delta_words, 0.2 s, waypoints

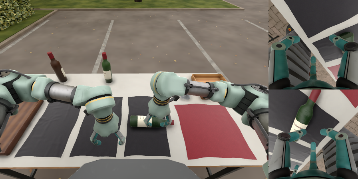R 101 521 312, 0 100 1, -1 1 -100, 46, tips 0 -31 146, 27 16 146, -27 16 146. L -100 514 234, 0 100 0, 0 0 100, 89, tips 0 57 147, 43 -25 147, -44 -25 147. Base. Head 0 45. Camera 1471, 0 71 70, 100 0 0

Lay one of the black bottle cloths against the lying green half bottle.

R right 8 down 4 near 14 tipaway 0 close 25t500508498i491494497m509495497 L right 10 down 7 near 1 close 18t500492500i490506500m510506500 B500500500 E500500
